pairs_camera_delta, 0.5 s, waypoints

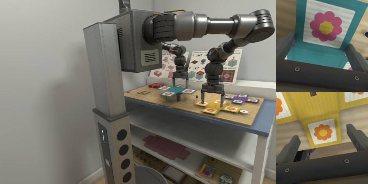R 449 70 923, 8 96 26, 72 13 -69, 98. L 348 -45 1247, 8 96 27, 71 13 -69, 104. Base. Camera 416, -8 -96 -27

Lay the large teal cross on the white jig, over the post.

R: position x=+0 y=+0 z=+0 | L: position x=+2 y=+18 z=+5 rotation rx=+0.0 ry=-0.2 rz=-0.2 grip=-10 | base forward=+0 left=+0 turn_left=+0.0
